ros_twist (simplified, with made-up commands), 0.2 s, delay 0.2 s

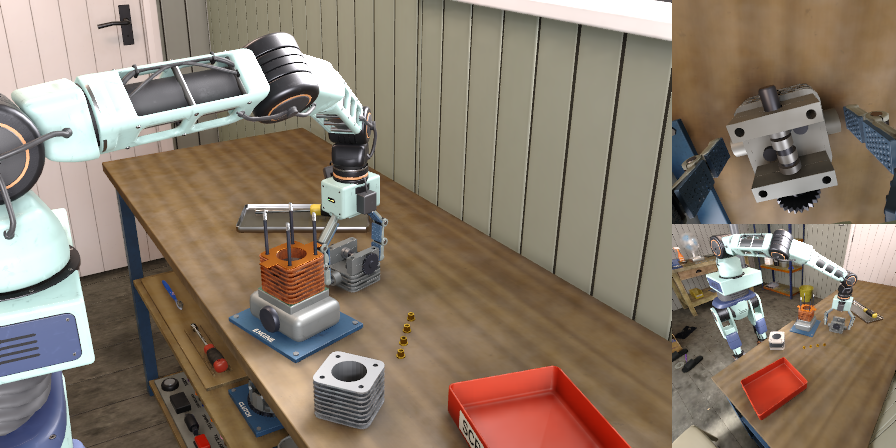R 583 337 25, 0 1 -100, 94 35 0, 126. Base. Camera 97 -823 680, 33 85 -41, 93 -38 -3

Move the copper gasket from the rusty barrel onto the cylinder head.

twist: {linear: {x: -0.005, y: -0.005, z: 0.198}, angular: {x: 0.00, y: 0.00, z: 0.00}}
gripper: {position: 0.126}
cmd_vel: {linear: {x: 0.000, y: 0.000}, angular: {z: 0.00}}
